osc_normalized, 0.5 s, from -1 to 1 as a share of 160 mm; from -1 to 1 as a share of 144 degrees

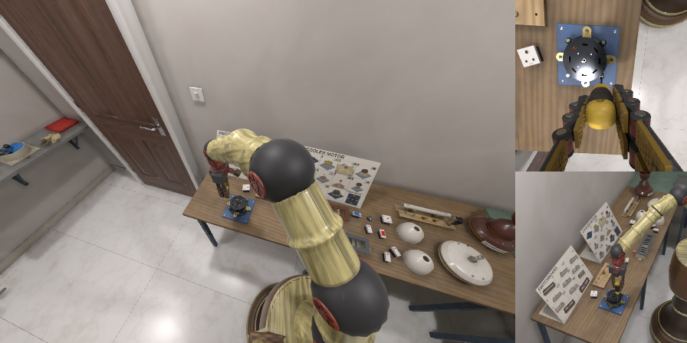R 518 392 236, 0 -1 -100, -99 12 0, 31. Base. Camera 53 202 958, 64 4 -77, 7 -100 0

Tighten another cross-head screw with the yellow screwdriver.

[-0.013, 0.010, 0.000, 0.001, -0.003, -0.437, 0.67, 0.000, 0.000, 0.000]
